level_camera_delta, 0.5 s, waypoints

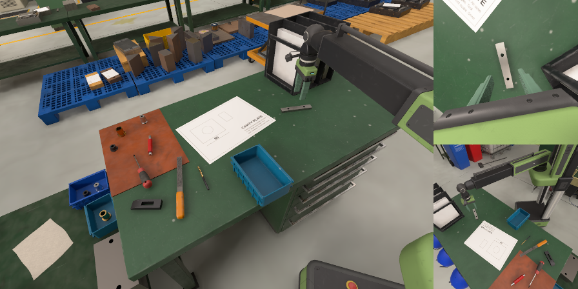R 345 582 840, 0 100 0, -11 0 99, 59. Camera 678, -6 73 68, 100 8 0

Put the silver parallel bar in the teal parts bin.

R500551500
